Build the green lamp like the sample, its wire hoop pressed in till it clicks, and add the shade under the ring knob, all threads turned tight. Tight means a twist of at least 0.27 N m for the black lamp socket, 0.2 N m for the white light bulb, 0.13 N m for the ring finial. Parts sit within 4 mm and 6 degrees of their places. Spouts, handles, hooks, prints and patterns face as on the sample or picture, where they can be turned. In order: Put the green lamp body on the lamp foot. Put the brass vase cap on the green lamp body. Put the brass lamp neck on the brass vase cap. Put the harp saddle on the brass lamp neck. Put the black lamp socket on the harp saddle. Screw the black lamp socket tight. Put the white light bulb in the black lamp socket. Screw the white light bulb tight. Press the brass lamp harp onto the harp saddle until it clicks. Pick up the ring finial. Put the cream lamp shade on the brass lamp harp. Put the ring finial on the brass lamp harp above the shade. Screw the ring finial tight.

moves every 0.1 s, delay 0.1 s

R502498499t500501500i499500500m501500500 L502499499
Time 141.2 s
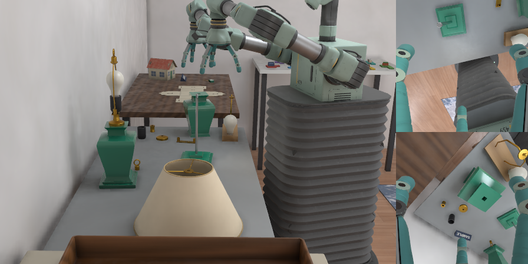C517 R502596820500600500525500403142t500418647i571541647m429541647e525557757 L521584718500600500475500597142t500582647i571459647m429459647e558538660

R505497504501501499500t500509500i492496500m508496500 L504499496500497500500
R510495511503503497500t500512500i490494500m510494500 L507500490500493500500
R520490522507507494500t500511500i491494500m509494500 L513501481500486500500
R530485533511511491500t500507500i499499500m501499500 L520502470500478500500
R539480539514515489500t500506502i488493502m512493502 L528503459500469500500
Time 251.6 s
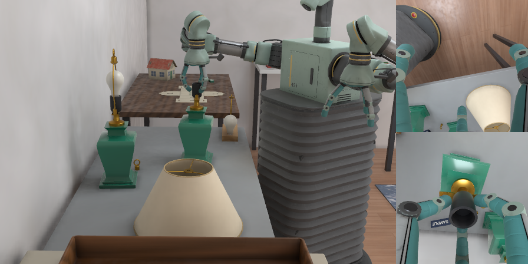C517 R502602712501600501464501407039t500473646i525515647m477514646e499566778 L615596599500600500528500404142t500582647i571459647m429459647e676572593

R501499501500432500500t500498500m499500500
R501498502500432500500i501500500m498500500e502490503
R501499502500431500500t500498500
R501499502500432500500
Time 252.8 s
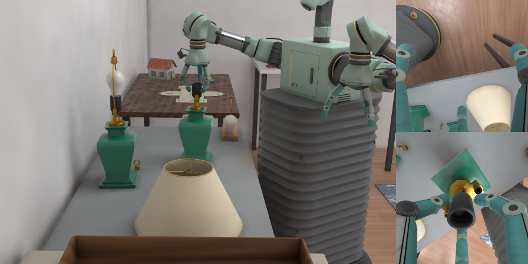C517 R502602712499600500593500537044t500470646i526515647m474515646e502554781 L615596599500600500528500404142t500582647i571459647m429459647e676572593

R500498501500432500500
R501499501500432499500
R501499502500432499500
R501499502500431499500
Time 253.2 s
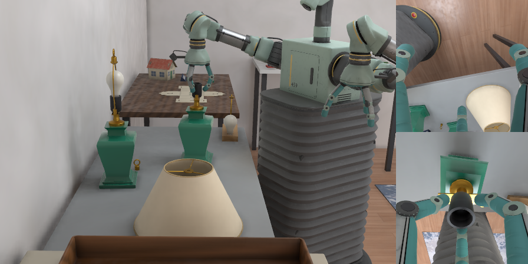C517 R502602712499600500540500591044t500470646i526515647m474515646e504550782 L615596599500600500528500404142t500582647i571459647m429459647e676572593

R500499502499431500500
R500499501499431500500
R500499501499432500500
R501499501500432500500
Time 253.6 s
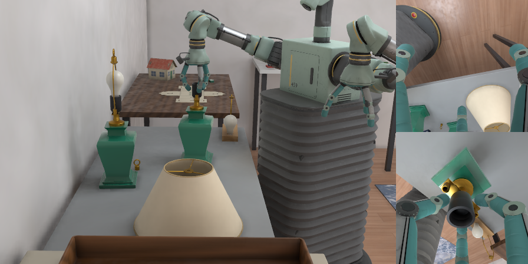C517 R502602712500600500464500593044t500470646i526515647m474515646e505548782 L615596599500600500528500404142t500582647i571459647m429459647e676572593

R500499502500432500500
R501499502500431500500t500503500i496498500m503498500
R500499502500431500500t500504500i496497500m504498500
R501499501500435500500t500504500i496497500
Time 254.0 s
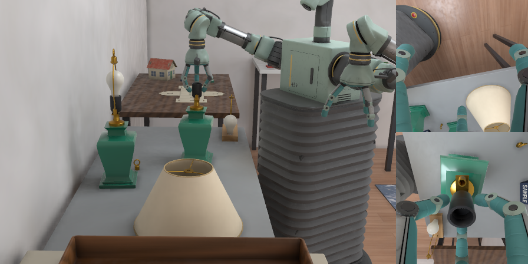C517 R502602712500600500409500542043t500471646i525515647m475514646e506545782 L615596599500600500528500404142t500582647i571459647m429459647e676572593

R500499501500451500500t500504500i495497500m504498500
R501499501500471500500t500499500i500499499m504498500
R501499502500487500500m504498500
Rt500505498i494495497m504498498
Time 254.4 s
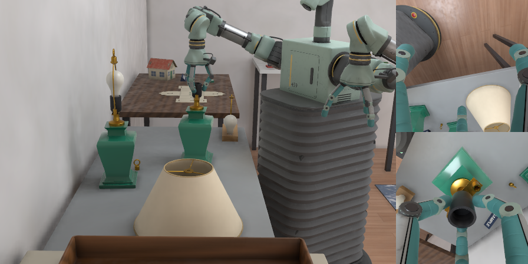C517 R502602712500600500402500482036t500474647i522514647m478512647e506544782 L615596599500600500528500404142t500582647i571459647m429459647e676572593

Rt500512496i485491494m512493494
Rt500514495i481488492m516491492
Rt500512496i483489492m514492493
hold
hold
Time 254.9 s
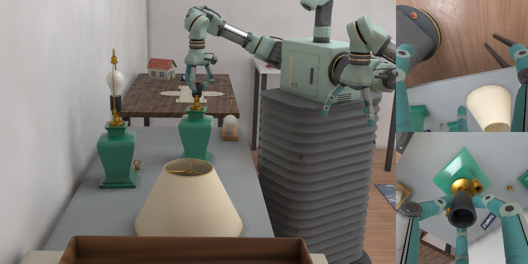C517 R502602712500600500402500478033t500476646i521513646m480511646e506544782 L615596599500600500528500404142t500582647i571459647m429459647e676572593

hold
R500499502500517500500
R500499502500536500500
R500499502500556500500
R500499501499565500500
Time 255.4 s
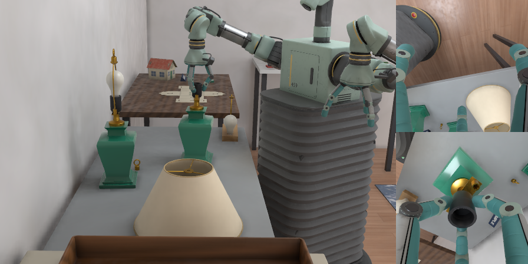C517 R502602712501600500400501500032t500476646i522513646m480511646e506544782 L615596599500600500528500404142t500582647i571459647m429459647e676572593

R500499501499570500500t500512495i482490492m514492493
R500499501500572501500
R500499501500573500500t500513494i481490491m516492492
R500499501500573500500t500514494i481489491m517491492
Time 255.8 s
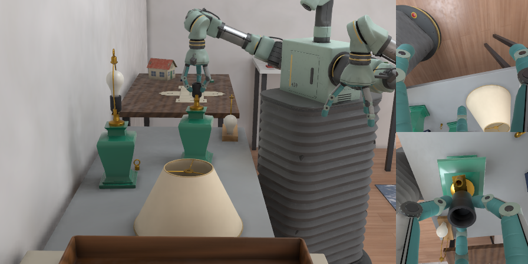C517 R502602712500600500430501571032t500475646i521513646m480511646e505546783 L615596599500600500528500404142t500582647i571459647m429459647e676572593

R500499502500573500500t500516493i479488489m519491490
R500499502500573500500t500517493i478487488m521490489
R499499502500573500500
R499499502500573500500e496512497
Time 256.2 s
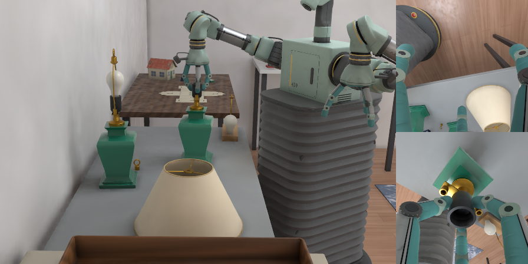C517 R502602712500600499504501600032t500475646i520513646m480511646e504549782 L615596599500600500528500404142t500582647i571459647m429459647e676572593

R499499502500572500500
R500499502500571500500
R499499502500563500500
R499499503501555500500
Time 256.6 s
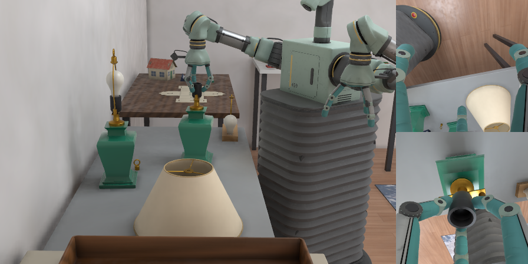C517 R502602711500600499575500566032t500476646i520513646m480511646e503552782 L615596599500600500528500404142t500582647i571459647m429459647e676572593

R499499503501548500500
R500499503500545500500
R500499503500543500500
R500499503500543500500
